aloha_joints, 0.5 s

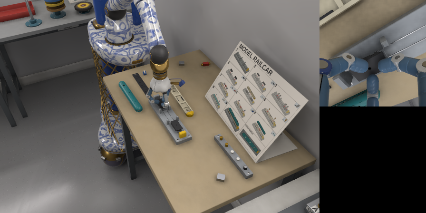R joints -9 47 -12 83 12 51 53, 608 9 42, 2 0 -100, 50 -87 1, 17, tips 0 -16 133, 15 8 132, -15 8 133. Torso joints 581. Base. Camera 1553 -383 950, -69 28 -67, 40 91 -3
[-0.153, 0.818, -0.212, 1.441, 0.201, 0.884, 0.927, 0.12, 0.000, -0.016, 0.133, 0.015, 0.008, 0.132, -0.015, 0.008, 0.133, 0.581, 0.000, 0.000, 0.000]

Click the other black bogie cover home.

[-0.158, 0.815, -0.215, 1.447, 0.197, 0.897, 0.932, 0.08, 0.000, -0.014, 0.132, 0.012, 0.007, 0.132, -0.012, 0.007, 0.133, 0.581, 0.000, 0.000, 0.000]
